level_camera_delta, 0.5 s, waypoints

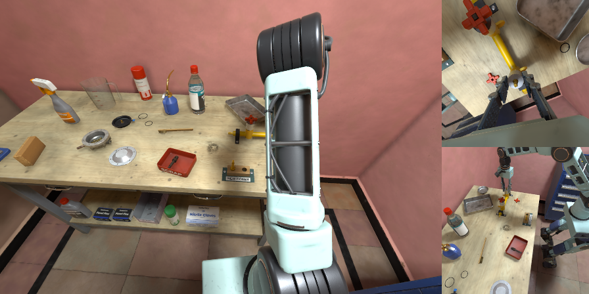R 262 487 599, -1 100 0, 28 0 96, 37. Camera 590, 0 73 68, 100 0 0

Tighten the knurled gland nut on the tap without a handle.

R501500500500508500463
